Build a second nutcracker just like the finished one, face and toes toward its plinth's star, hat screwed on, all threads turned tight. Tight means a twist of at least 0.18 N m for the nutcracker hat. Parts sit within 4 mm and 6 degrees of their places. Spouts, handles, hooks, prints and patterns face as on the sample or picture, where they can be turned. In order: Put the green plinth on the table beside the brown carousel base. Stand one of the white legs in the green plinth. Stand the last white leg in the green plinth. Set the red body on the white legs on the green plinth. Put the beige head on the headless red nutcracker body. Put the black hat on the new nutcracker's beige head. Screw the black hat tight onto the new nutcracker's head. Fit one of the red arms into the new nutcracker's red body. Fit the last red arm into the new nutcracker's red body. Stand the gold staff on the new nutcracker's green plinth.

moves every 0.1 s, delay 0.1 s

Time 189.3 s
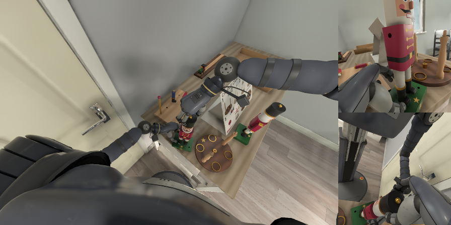C556 R522603312499600500410500457045t514516624i524576625m506576625r490543556l478542551e607538285 L517662317556577471424535445060t515491624i524416625m506416625r490460566l479461560e415627263 E517556

L500500500
hold
R501503500500500500500 L501501500
R501503500500501500500 L502502500
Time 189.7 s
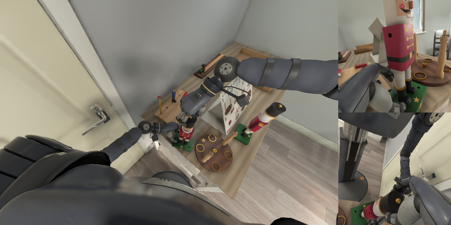C556 R522603312500600500410500456045t514516624i524576625m506576625r490543556l478542551e607537285 L517662317556578471424535445060t515491624i524416625m506416625r490460566l479461560e415627264 E517556

R501503500500502500500t502529493 L503503500
R501503500500503500500 L503503500
L503501500
R501505500500501500500 L502500499
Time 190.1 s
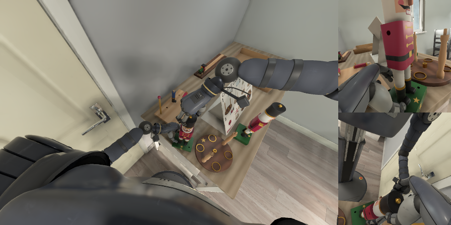C556 R522603312500600500409500459045t513516624i524576625m506577625r490543556l478542551e608537284 L518663317556578471424535445060t515491624i524416625m506416625r490460566l479461560e416628264 E517556

R501506501 L502500498
L502500497
R500506500 L503500497
Rt504530493 L502501498
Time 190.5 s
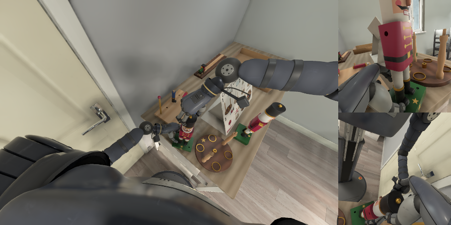C556 R522604312499600500408499460045t513516624i524576625m506576625r490543556l478542551e608538284 L519663316556578471424535445060t513491624i524416625m506416625r490460566l479461560e416628264 E517556

R501506500
Lt503500500
Lt504500500
R501506501500501499500 L502501499
R501507501499503499500 L503501499
R501507500499504500500 L504500498t505500501
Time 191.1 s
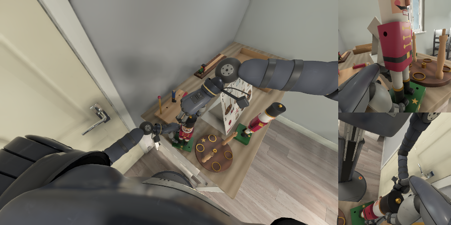C556 R522604312500600501408500460045t513516624i524576625m506576625r490543556l478542551e608537284 L519663316556578471424534445060t513491624i524416625m506416625r490460566l479461560e416628263 E517556

R502507500500503500500t505530493 Lt505499501
Lt506498501
hold
R501507500t507530493 Lt507497500
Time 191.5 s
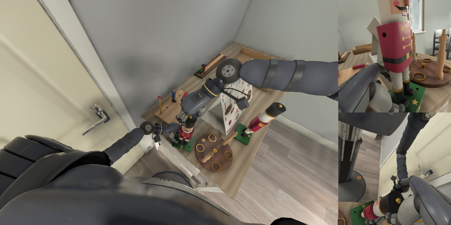C556 R522604312500600500407500464045t513516624i524575625m506576625r490543556l478542551e609537284 L519663316556578472424535445062t512492624i524416625m506416625r490460566l479461560e417628264 E517556

R501507500500501500500 Lt508497500
R503507499500504500500 L503501497
R504507499499506500500 L503501496
R503507499 Lt508497501
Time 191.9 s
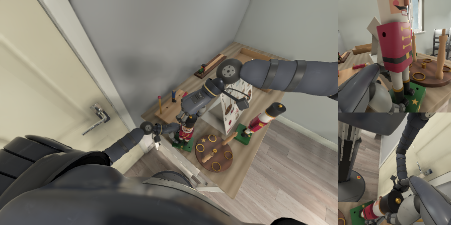C556 R522604312500600501406500466045t514516624i524575625m506576625r490543556l478542551e609537283 L519663315556578472424535445061t513492624i524416625m506416625r490460566l479461560e417628263 E517556

Lt508497501
hold
Lt508497500
Rt507530492i497485497
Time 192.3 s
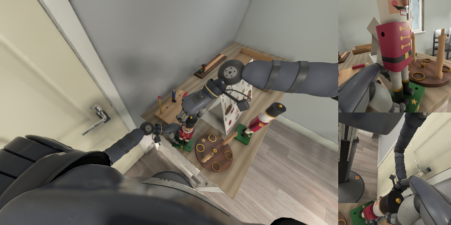C556 R522604311500600500405500468045t514516624i524575625m507576625r490543556l478542551e610537283 L520663315556578472424535445060t514491625i524416625m506416625r490460566l479461560e417628263 E517556

R502507499500500500500 L503500498
R502507500500499500500
R502506500500498499500 L500499500t508497500
R502504500500498499500 L497498502
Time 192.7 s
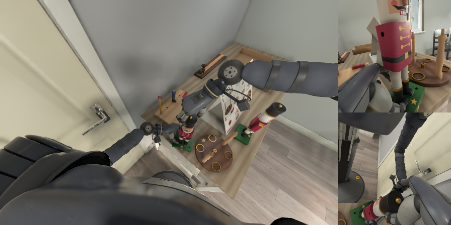C556 R522604311499600500406500467045t514516624i524576625m506576625r490543556l478542551e610537283 L520663315556578471424535445060t515491624i524416625m506416625r490460566l479461560e417628263 E517556

R502503500 L492496504
R501502500 L489495504t503497500
R501501499499500500500 L493497503t497500500
Lt494502500
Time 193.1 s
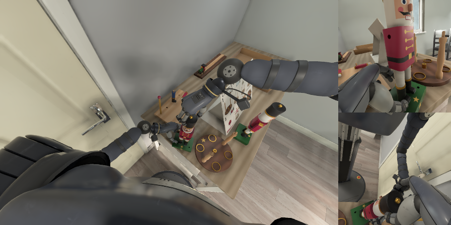C556 R522603311500600500406500465045t516516624i524576625m506576625r490543556l478542551e609537283 L516661316556578471424535445058t522488624i524416625m506416625r490460566l479461560e414627263 E517556

R501502500500500500500 Lt494502500
L500500500t496502500
hold
R500501500500498500500e497498502
R499501501500497500500t503522496i499489498m500490498
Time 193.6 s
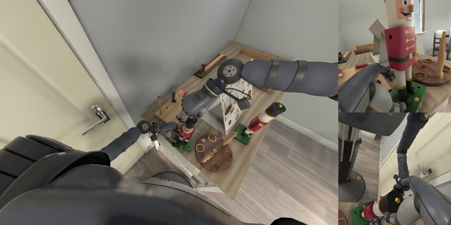C556 R522603311500600500406500465045t517516624i523576625m506576625r490543556l478542551e609537283 L516661316556578471424535445059t516490624i524416625m506416625r490460566l479461560e413627263 E517556

Rt500506500i500497500m500497500
Rt499499500i500501500m500501500 L500500500
Rt499498500i500502500m500503500
Rt499498500i500503500m500504500
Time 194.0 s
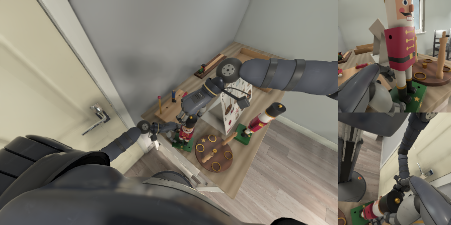C556 R522603312500600500407500462047t518515624i524577625m506576625r490543556l478542551e609537284 L516662316556578471424535445060t515490624i524416625m506416625r490460566l479461560e413627263 E517556

Rt499496500i500504500m500504500r500500501
Rt499494500i500507500m500506500r500499502l500500503
Rt499496500i500505500r500498506l501498505
Rt499498500r500499504l501498506
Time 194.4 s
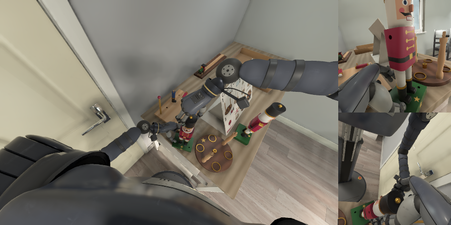C556 R522604312500600500407500462057t516510624i524582625m506582625r490543557l478542552e608537284 L516661316556578471424535445060t515490624i524416625m506416625r490460566l479461560e413627263 E517556

Rt499500500r500499506l500499503
R500497501r500499505l500500502
R502486501l500500502
R503476501
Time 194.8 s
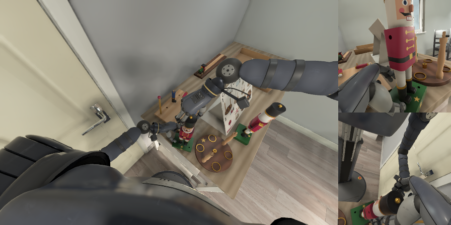C556 R522603312500600500407500462061t515508624i524585625m506585625r490541564l478540557e608537284 L516661316556578471424535445060t515490624i524416625m506416625r490460566l479461560e413627263 E517556

R503474500r500500501
R502478501e500487496
R501488501l501499501e499491498
hold
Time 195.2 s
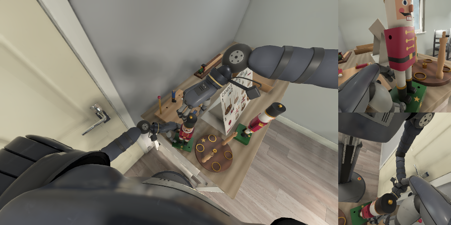C556 R523593312499600500407500463061t515508624i524585625m506585625r490540566l478540559e609532282 L515661316556578471424535445060t515490624i524416625m506416625r490460566l479461560e413627263 E517556

hold
hold
hold
R500500499e503517502
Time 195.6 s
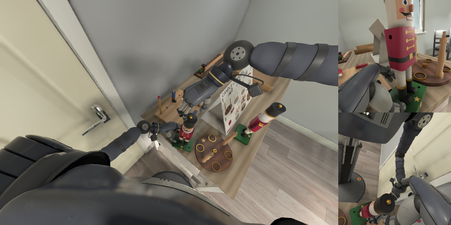C556 R523592312500600500407500463061t515508624i524585625m506585625r490540566l479539559e609532281 L516662316556578471424535445060t515490624i524416625m506416625r490460566l479461560e413627263 E517556

Re506532503
Re504537504
Re502539504
Re500539504
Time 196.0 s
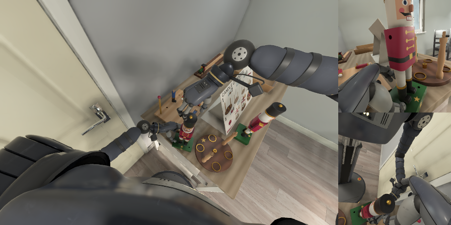C556 R523592312500600500407500462061t515508624i524585625m506585625r490540566l479539559e611542282 L515661316556578471424535445060t515490624i524416625m506416625r490460566l479461560e413627263 E517556

Re497539503
Re494540503
Re491538503
Re487538503
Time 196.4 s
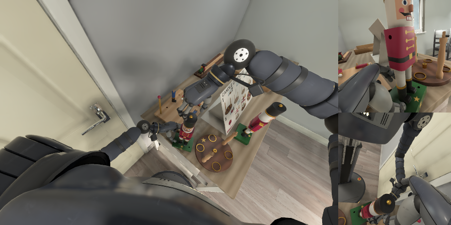C556 R523592312499600500407499463061t515508624i524585625m506585625r490540566l479539559e610559284 L516661316556578471424535445060t515490624i524416625m506416625r490460566l479461560e413627263 E517556

Re485539502
Re481539502
Re478537502
Re482525502
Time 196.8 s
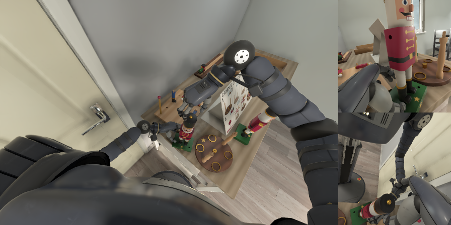C556 R523592312499600500407499463061t515508624i524585625m506585625r490540566l479539559e604577284 L515661316556578471424534445060t515490624i524416625m506416625r490460566l479461560e413627263 E517556

hold
hold
hold
R500499502499504500500t500508500i500492500m500492500 L497497501
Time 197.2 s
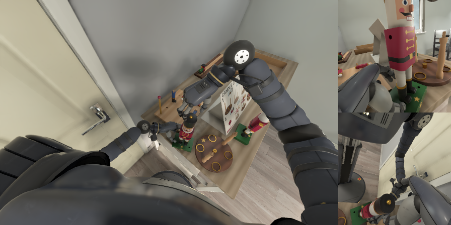C556 R523592312500600500407500463061t515508624i524585625m506585625r490540566l479539559e599583285 L516661316556578471424535445060t515490624i524416625m506416625r490460566l479461560e413627263 E517556

R500497505499509500500t500513500i500488500m500488500 L493493503
R500497508498514500500i500488500m500488500 L492490507500500498500
R500498509497517501500t500502500i500499500m500499500 L494489510500501495500t500496500i500504500m500504500
R501499510497518501500t500510498i499495499m500495498r500500498l500500499 L497490514500501493500t500488500i500512500m500512500
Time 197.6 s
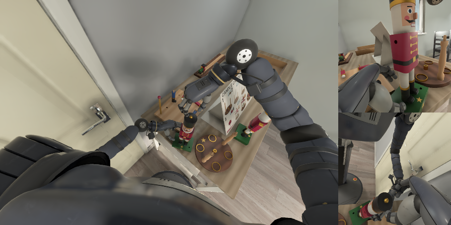C556 R523591315499600497403499478038t515520624i524573625m506573625r490540566l479539559e601583284 L513658319558576471425536445060t515490624i524416625m506416625r490460566l479461560e412626264 E517556

R502500511498518500500t500503500i500497500m500497500r500500499l500500501 L501492516499501491500i500512500m500512500
R503502512498518500500r500500501l500500501 L505493515497502491500t500489500i500510500m500510500
R502503512498518501500t500507499i500496500m500496500r500500499l500500499 L505493514497502491500t500494499i500503499m500503499l500500499
R502504512498518501500t500500501i500500501m501500500r500500501l501500500 L505493513496502491500t499500500i500503500m500502500l501500500
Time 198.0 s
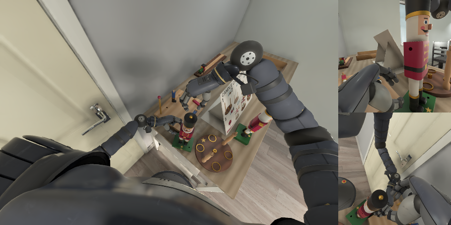C556 R524592319497600494400498505032t515523624i524570625m506570625r490540566l478539560e603583282 L514654325566568468429544446034t515478625i524429625m506429625r490460566l479461560e414627267 E517556

R503505512498518500500t500499500i500501500 L505494511495501492500t500497500i500503500m500502500
R503507513498518499500r500500501l500500501 L505495510494501493500t501487497i499508499m500507498r500500498l500500498
R503508513498518499500t500498500m500501500 L505495508493502493500t500496500i500502500m500502500r500501500l499500500
R504508513499518499500 L505495507492501493500t500503501i500498501m500499501r500500501l500500501
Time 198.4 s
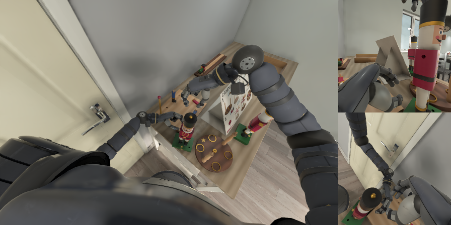C556 R525594325496600491405499532031t515524624i524570625m507570625r490540566l479539560e605584280 L517651330573556461433548443021t516470623i523435625m506433624r490460565l479461559e420629271 E517556

R504509513499519500500 L505495507492501494500i501496501r500500501
R505510513499519500500 L505496506492501495500l501500500
R505511514499518499500 L504496505492500495500
R505512515499518499500 L504497504491500495500
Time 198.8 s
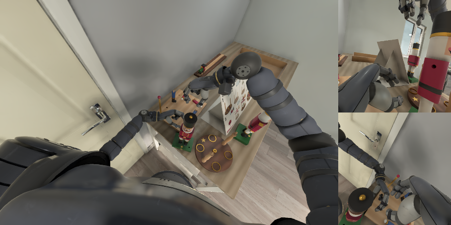C556 R527598331494599491418500557032t515523624i524570625m507571625r490540566l478539560e606585278 L519649332577544454436547439029t515475625i524431626m506431625r490460566l479461560e425629274 E517556

R504513515499518499500 L504497504491501496500
R505513515499518498500 L504497504491500496500
R506513515500518498500 L504498503491500496500
R506514514500518499500 L504498502491500497500
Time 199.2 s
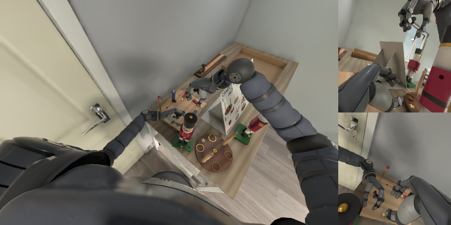C556 R529604338493599491437503577032t515523624i524570625m507571625r490540566l478539560e605587278 L521647333579532448439542433030t515476625i524431626m506431625r490460566l479461559e429630276 E517556

R506515514500518499500 L503498502491500497500
R506516515501518498500 L503498503491499497500
R507516516501518498500 L503498503491499497500
R507517516501518498500 L503498502490499497500
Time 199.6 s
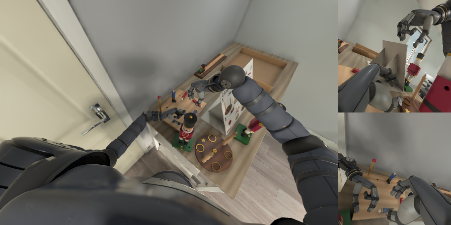C556 R532611344493600493460504592032t515523624i524570625m507571625r490540566l478539560e604590277 L522646335581521445441535427030t515476625i524431626m506431625r490460566l479461559e431630277 E517556

R508517516501519498500 L502499502490499497500
R508518516501519498500 L502499501491499498500
R508518516501518498500 L502499501491499498500
R508519516501518498500 L502499501490499498500
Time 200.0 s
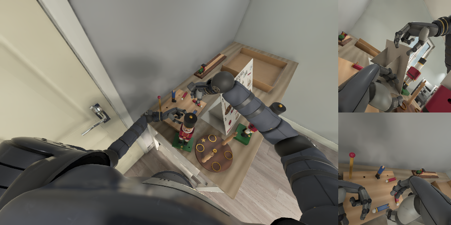C556 R536619352494600496488503599032t515523624i524570625m507571625r490540566l478539560e600593278 L523644335582510444444526422030t515476625i524431626m506431625r490460566l479461559e433631277 E517556

R509519516502518498500 L502499501490499498500
R509520516503518499500 L502499501491499498500
R509520516503518499500 L502499501491498497500
R510520516503518498500 L502499501490498498500
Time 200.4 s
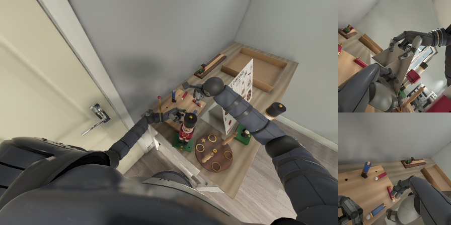C556 R539626358495600499512501599032t515523624i524570625m507571625r490540566l478539560e595597279 L524644336583501444445517418030t515476625i524431626m506431625r490460566l479461559e434631276 E517556

R510520516503518498500 L501500501490498498500
R510521516504518499500 L501499502491498498500
R511522516504518500500 L501499501491498498500
R512521516505517500500 L502499501490498498500
